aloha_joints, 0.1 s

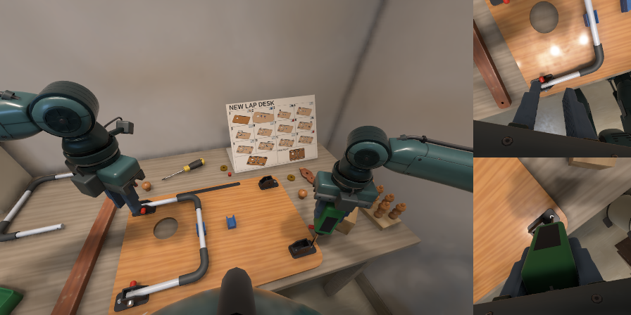R joints 79 60 -84 123 84 -90 76, 375 -229 187, -1 0 -100, -23 -97 0, 42. L joints 113 61 -105 128 102 -88 -133, 346 225 273, -1 0 -100, -32 -95 1, 28. Torso joints 395. Base. Head 0 40. Camera 115 0 592, 77 0 -64, 0 -100 0
[1.968, 1.069, -1.825, 2.241, 1.787, -1.530, -2.324, 0.26, 1.382, 1.043, -1.474, 2.140, 1.463, -1.566, 1.322, 0.38, 0.395, 0.000, 0.000, 0.000, 0.000, 0.699]

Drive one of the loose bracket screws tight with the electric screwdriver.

[1.967, 1.069, -1.825, 2.242, 1.786, -1.529, -2.324, 0.26, 1.389, 1.045, -1.467, 2.145, 1.473, -1.575, 1.318, 0.29, 0.395, 0.000, 0.000, 0.000, 0.000, 0.699]
